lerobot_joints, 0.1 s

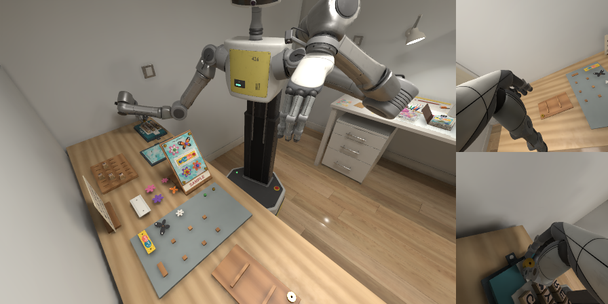R joints 23 27 53 69 -38 -115 101, 311 -747 52, 2 0 -100, -96 -27 -2, 17, tips 16 32 134, 26 65 135, 6 66 135, -11 47 60. L joints 55 71 -15 122 73 -103 50, 593 356 474, 0 0 -100, -100 0 0, 104, tips 9 10 133, 25 -112 135, 7 -113 135, -11 -113 131. Torso joints 796. Base. Camera 1017 443 712, -65 -43 -63, -52 85 -4
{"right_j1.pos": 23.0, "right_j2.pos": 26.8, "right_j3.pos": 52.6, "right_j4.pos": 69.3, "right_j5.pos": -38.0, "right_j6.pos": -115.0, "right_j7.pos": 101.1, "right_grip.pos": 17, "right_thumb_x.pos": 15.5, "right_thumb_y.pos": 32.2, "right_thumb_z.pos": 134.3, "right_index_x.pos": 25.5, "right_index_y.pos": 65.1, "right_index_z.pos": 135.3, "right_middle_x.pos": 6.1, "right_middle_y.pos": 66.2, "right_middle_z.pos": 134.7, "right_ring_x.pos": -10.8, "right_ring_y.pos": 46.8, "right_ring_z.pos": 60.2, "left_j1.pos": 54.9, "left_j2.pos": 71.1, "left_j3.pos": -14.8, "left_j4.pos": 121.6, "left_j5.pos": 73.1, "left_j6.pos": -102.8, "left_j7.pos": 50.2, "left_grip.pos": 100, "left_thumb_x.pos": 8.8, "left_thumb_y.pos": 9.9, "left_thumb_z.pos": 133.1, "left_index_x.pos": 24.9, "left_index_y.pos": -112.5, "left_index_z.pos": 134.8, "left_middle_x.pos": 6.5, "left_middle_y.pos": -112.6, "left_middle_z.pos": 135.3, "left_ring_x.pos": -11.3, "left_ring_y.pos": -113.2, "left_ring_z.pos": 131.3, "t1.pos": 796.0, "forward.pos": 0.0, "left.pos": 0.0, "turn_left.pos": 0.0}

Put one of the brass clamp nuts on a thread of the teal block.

{"right_j1.pos": 36.1, "right_j2.pos": 31.1, "right_j3.pos": 71.5, "right_j4.pos": 51.7, "right_j5.pos": -53.9, "right_j6.pos": -115.5, "right_j7.pos": 120.7, "right_grip.pos": 2, "right_thumb_x.pos": 16.7, "right_thumb_y.pos": 42.9, "right_thumb_z.pos": 131.3, "right_index_x.pos": 24.8, "right_index_y.pos": 61.4, "right_index_z.pos": 133.5, "right_middle_x.pos": 6.6, "right_middle_y.pos": 63.4, "right_middle_z.pos": 133.9, "right_ring_x.pos": -10.8, "right_ring_y.pos": 46.9, "right_ring_z.pos": 60.2, "left_j1.pos": 54.8, "left_j2.pos": 71.2, "left_j3.pos": -14.7, "left_j4.pos": 121.8, "left_j5.pos": 73.3, "left_j6.pos": -102.9, "left_j7.pos": 50.3, "left_grip.pos": 100, "left_thumb_x.pos": 8.8, "left_thumb_y.pos": 9.9, "left_thumb_z.pos": 133.1, "left_index_x.pos": 24.9, "left_index_y.pos": -112.5, "left_index_z.pos": 134.8, "left_middle_x.pos": 6.5, "left_middle_y.pos": -112.6, "left_middle_z.pos": 135.3, "left_ring_x.pos": -11.3, "left_ring_y.pos": -113.2, "left_ring_z.pos": 131.3, "t1.pos": 796.1, "forward.pos": 0.0, "left.pos": -0.1, "turn_left.pos": 0.0}
